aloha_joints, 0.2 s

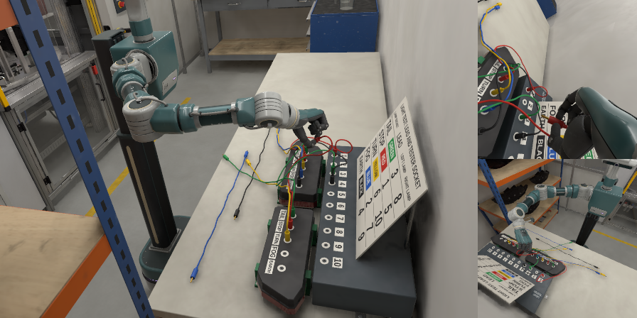R joints 89 56 -85 68 127 -51 -83, 698 -287 224, 50 5 -86, 26 94 21, 0, tips 19 35 106, 19 57 108, 6 45 63, -10 43 56, -22 42 51. Torso joints 714. Base. Camera 776 -1198 788, -28 79 -55, 96 27 -10
[1.556, 0.986, -1.491, 1.182, 2.211, -0.888, -1.453, 0.00, 0.019, 0.035, 0.106, 0.019, 0.057, 0.108, 0.006, 0.045, 0.063, -0.010, 0.043, 0.056, -0.022, 0.042, 0.051, 0.714, 0.000, 0.000, 0.000]

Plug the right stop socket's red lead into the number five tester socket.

[1.517, 0.861, -1.389, 0.876, 2.260, -0.999, -1.783, 0.00, 0.020, 0.053, 0.095, 0.022, 0.040, 0.096, 0.006, 0.044, 0.063, -0.010, 0.043, 0.056, -0.021, 0.042, 0.050, 0.714, 0.000, 0.000, 0.000]
